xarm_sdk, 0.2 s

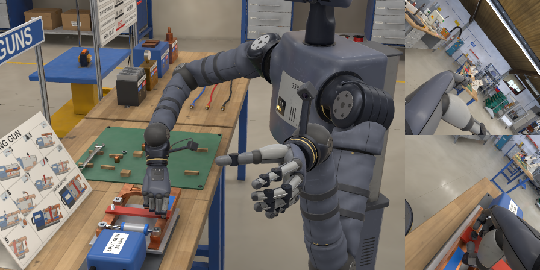R 424 -129 54, 0 -1 -100, 28 96 -1, 15, tips 17 26 106, 17 68 108, 7 44 74, -10 40 66, -22 40 59. L 462 488 501, 100 8 4, 8 -99 -11, 96, tips 15 12 123, 21 -106 124, 4 -106 125, -13 -107 122, -28 -104 102. Base. Camera 737 1124 872, -30 -86 -41, -94 33 -1
right.set_servo_cartesian([423.9, -128.7, 54.0, -179.7, 0.3, 163.8])
right.set_gripper_position(134)
right.move_thumb(16.8, 25.7, 106.0)
right.move_index(17.2, 67.8, 107.7)
right.move_middle(6.7, 43.7, 74.4)
right.move_ring(-9.8, 40.4, 66.4)
right.move_little(-21.8, 39.6, 59.2)
left.set_servo_cartesian([461.8, 488.4, 501.0, -71.8, -83.5, -103.8])
left.set_gripper_position(850)
left.move_thumb(15.0, 12.0, 123.1)
left.move_index(21.1, -105.6, 124.2)
left.move_middle(4.0, -106.2, 125.3)
left.move_ring(-12.6, -106.9, 121.5)
left.move_little(-28.2, -104.4, 102.2)
base.move(0.0, 0.0, 0.0)

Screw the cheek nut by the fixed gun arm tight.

right.set_servo_cartesian([424.5, -127.7, 54.9, -179.9, -0.2, 184.3])
right.set_gripper_position(136)
right.move_thumb(16.7, 25.7, 105.9)
right.move_index(17.2, 67.7, 107.7)
right.move_middle(6.7, 43.7, 74.6)
right.move_little(-21.6, 39.6, 59.3)
left.set_servo_cartesian([461.8, 488.8, 500.8, -71.7, -83.5, -103.9])
base.move(0.1, -0.1, 0.0)
